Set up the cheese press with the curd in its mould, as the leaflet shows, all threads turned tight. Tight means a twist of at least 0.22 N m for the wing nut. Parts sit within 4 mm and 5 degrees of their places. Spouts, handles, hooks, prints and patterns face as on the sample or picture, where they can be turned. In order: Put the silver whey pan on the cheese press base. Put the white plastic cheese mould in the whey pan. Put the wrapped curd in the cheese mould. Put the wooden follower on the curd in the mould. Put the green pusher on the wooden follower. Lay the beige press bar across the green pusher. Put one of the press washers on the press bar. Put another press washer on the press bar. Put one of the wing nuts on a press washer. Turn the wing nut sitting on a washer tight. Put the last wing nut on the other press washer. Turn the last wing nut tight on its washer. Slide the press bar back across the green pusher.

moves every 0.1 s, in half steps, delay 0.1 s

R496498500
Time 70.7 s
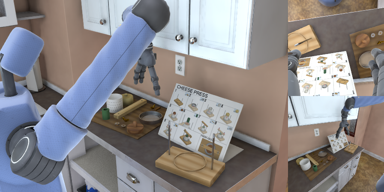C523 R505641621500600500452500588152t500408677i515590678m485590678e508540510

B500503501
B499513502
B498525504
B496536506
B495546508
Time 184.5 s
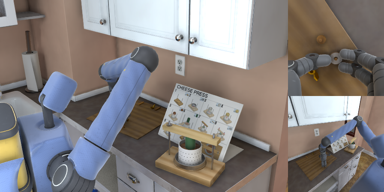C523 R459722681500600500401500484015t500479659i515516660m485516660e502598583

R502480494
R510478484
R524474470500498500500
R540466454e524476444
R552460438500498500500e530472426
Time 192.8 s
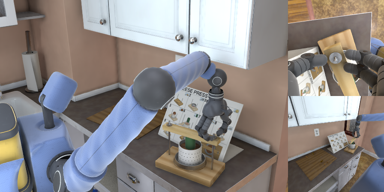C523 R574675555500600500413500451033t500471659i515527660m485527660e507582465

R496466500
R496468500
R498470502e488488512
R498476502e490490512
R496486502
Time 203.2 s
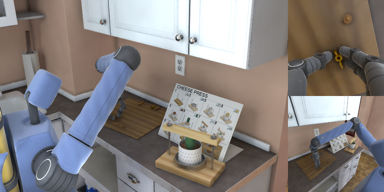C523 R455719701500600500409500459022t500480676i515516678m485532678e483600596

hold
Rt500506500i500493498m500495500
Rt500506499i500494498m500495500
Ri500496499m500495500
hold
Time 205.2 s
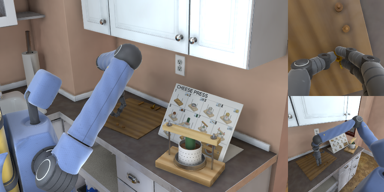C523 R460711694500600500409500459002t500490676i515507676m485523678e487594584

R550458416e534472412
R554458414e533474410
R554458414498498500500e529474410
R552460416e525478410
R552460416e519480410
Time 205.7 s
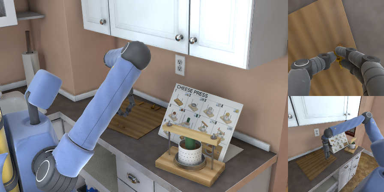C523 R475700670500600501409500458002t500490676i515507676m485522678e496587558

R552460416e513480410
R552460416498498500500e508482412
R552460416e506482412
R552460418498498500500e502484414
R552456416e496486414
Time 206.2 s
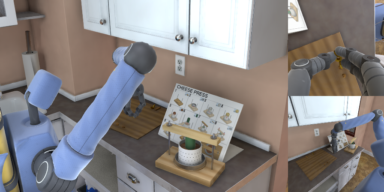C523 R490689646500600501410500457002t500490676i515507676m485522678e498582531

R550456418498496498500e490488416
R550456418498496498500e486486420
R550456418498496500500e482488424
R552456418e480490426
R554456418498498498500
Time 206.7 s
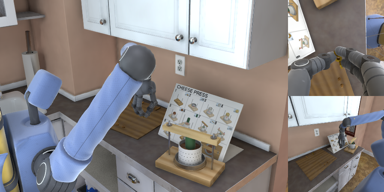C523 R505677622499600501411500454002t500490676i515507676m485522678e494579506

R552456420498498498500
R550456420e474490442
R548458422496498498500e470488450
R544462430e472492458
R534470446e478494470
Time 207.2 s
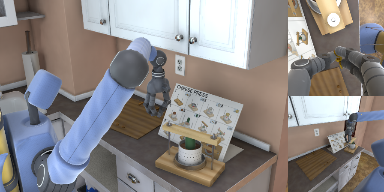C523 R520666599500600501412500452002t500490676i515507676m485522678e488577489

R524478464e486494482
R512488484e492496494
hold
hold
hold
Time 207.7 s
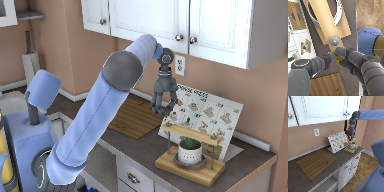C523 R525663592500600500412500452002t500490676i515507676m485522678e485576486

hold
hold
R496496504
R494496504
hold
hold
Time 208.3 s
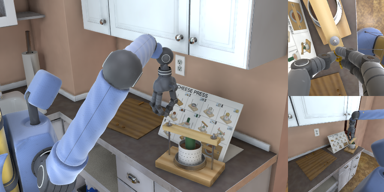C523 R524663593500600500412500453002t500490676i515507676m485522678e485576487

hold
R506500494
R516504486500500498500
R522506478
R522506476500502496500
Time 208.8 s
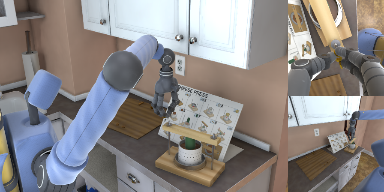C523 R528664590501600500412501453002t500490676i515507676m485522678e486577484

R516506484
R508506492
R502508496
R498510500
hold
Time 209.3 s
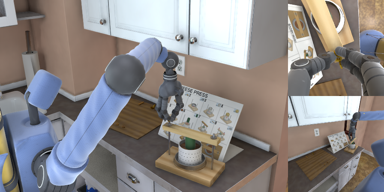C523 R531667587502600500412502453002t500490676i515507676m485522678e488579482

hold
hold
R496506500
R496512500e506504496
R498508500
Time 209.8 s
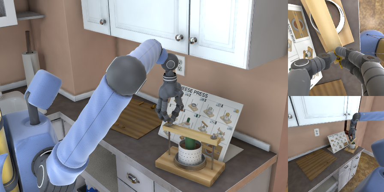C523 R531669587502600500412502453002t500490676i515507676m485522678e488579482

hold
hold
R496498500500524500500
R496498498500550500500
R494496498500566500500e512510500
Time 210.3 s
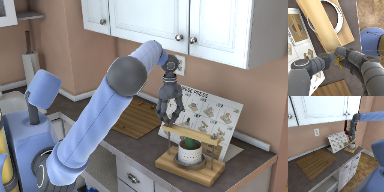C523 R531669586502600500404502470002t500490676i515507676m485522677e490580482

R492496498500576500500
R492498498498576500500t500501499i500499499m500500501
R492498498498568500500m500501501e514508502
R494498500500540500500t500502498i500498498m500501501e506504500
R496498500500512500500t500504498i500496498m500500501
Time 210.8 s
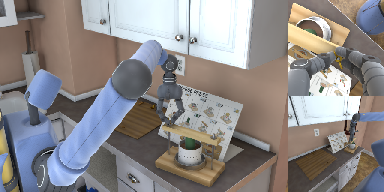C523 R530669586501600498405502531004t500488676i515507675m485523678e492582482

Rt500505498i500495498m500499501
Rt500506498m500498500
Rt500505499i500496499
R494496502t500501500i500499500m500500499e496496500
Rt500499500i500501500m500501500e488490502
R494498502t500497500i500502500m500503500e484488502
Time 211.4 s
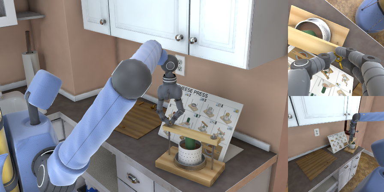C523 R530669586501600498405502531004t500488676i515507676m485523679e490580482

R492498502t500497499i500504499m500504500e486490500
Rt500496499i500505500m500506500e494496500
R494498502t500484500i500516502m500511500
Rt500477500i500520503m500512500
Rt500483500i500517502m500507499
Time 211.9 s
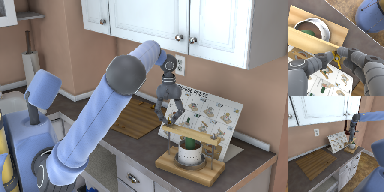C523 R529669586501600498405502531026t500477676i515518677m485532679e488579482

R494496502t500493500i500510501m500500499
R492496500t500501500i500505500m500496499
R484492490502486500500m500496500
R474488480504472502500
R460490478504466502500i500501500
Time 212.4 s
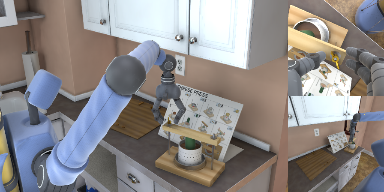C523 R527668584501600499403501524044t500466676i515532678m485533678e487579478

R452494484502466502500e496510468
R452498496498466500500e500506484
R456498508498466500500t500501500e498500496
R466498522500466502500e498494508
R478498530500466502500t500502500
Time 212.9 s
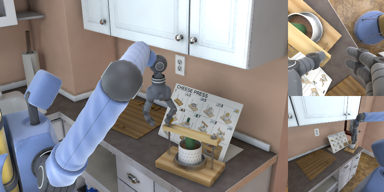C523 R516668583501600500400501491045t500464677i515532678m485533678e485579475

R496498534500466500500t500503500
R514498534500466500500
R530498524500466500500
R540500512500466500500
R546500494502466500500t500498500e500500502
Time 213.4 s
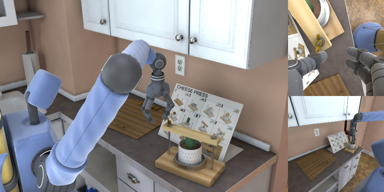C523 R519668590500600500409500459041t500469676i515532678m485533678e486577483

R544498478502468500500t500497500
R534496464500468498500
R524498456500466498500t500496501
R510498452500466498500e498514458
R494498452500466498500
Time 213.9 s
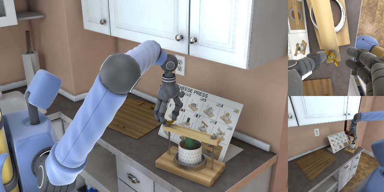C523 R529668582500600501427500432045t500465677i515532678m485533678e484578476

R478498458500466500500
R468496470498468500500t500502500
R462496490498468500500
R462498506498466500500t500504499e506506492
R470498520500466500500t500504499e524512502
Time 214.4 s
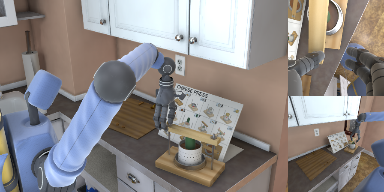C523 R523668574500600500453500412046t500464677i515532678m485533678e481579469

R482498534500466500500t500503499e522506518
R498500540500466500500
R512498544500466500500
R528498536500466500500t500498500
R540498526500468500500t500497501
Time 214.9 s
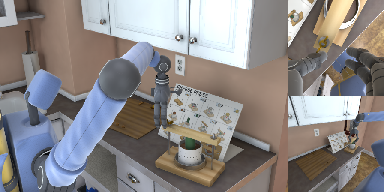C523 R522668583500600500484500401041t500469676i515532678m485533678e485578478

R546498510500482500500t500496501
R542498496e506502508
R534498480e502504490
R524498466t500498500e500506478
R510498458e496508466
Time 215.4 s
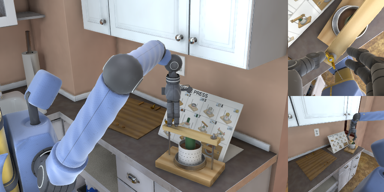C523 R534668583499600500496500400045t500464677i515532678m485533678e486578479

R494498458t500501500e492508462
R478498464e488506460
R466498472t500504499e488506464
R456498486e490504474
R452496502t500505499e492502484
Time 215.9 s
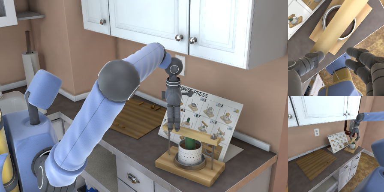C523 R530668573500600500495500400046t500463677i515532678m485533678e482579470

R458496520500498500500e498498502
R466498532
R480498542
R496498546
R514498542t500498501
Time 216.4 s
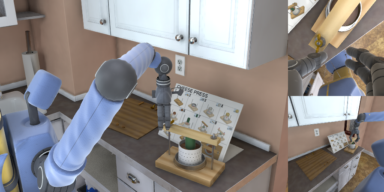C523 R522668580500600500496500400041t500469676i515532678m485533678e483578475

R526500532t500497501
R536498518t500496501
R540498504e508500516
R538498488t500496501
R530498474
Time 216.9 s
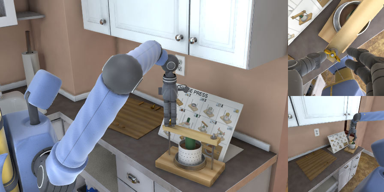C523 R531669585500600500496500400044t500466677i515532678m485533678e485577481

R516498462
R502498456t500501500
R484498458
R472498466t500503499
R460498480t500504499
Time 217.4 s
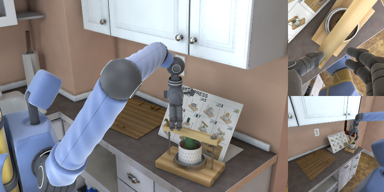C523 R533669575500600501496501400047t500462678i515532678m485533678e484580471

R454496494t500505499e486498482
R454496512t500504499
R460496528t500502499
R474500538
R488500544t500499500
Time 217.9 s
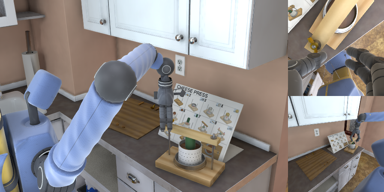C523 R523668576501600500496500400041t500469676i515532678m485533678e482578472

R506498544t500498501
R520496538t500497501
R532498524t500496501e512498530
R538498512t500496501e508500520
R532498500t500496501
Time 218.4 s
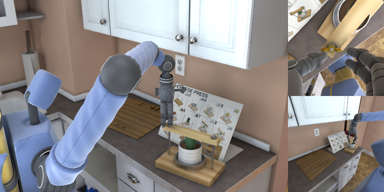C523 R528669585500600500496500400042t500468676i515532678m485533678e485577481

R524498490
R514498488
R506498492
R496500506
R488502522t500501500
